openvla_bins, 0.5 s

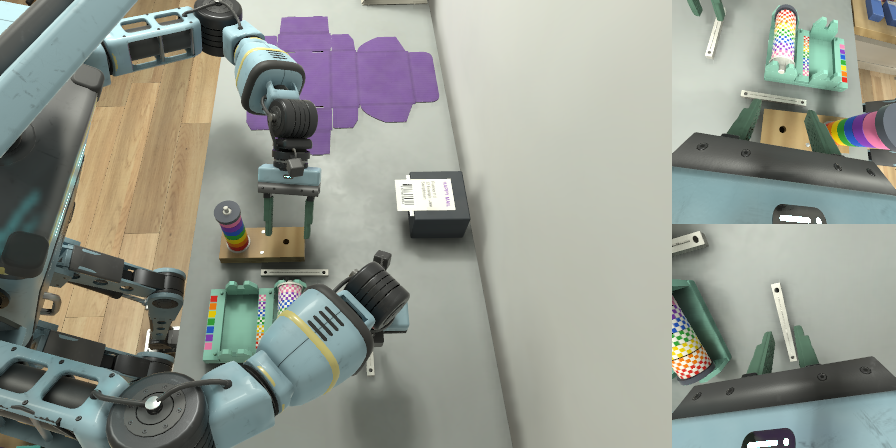R 58 188 857, 1 43 90, 100 -3 0, 28. L -91 12 925, -6 97 25, -100 -7 3, 62. Base. Camera 882, -1 -52 -85

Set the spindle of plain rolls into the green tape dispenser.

128 128 128 128 128 128 66 110 97 146 56 126 136 143 128 128 128
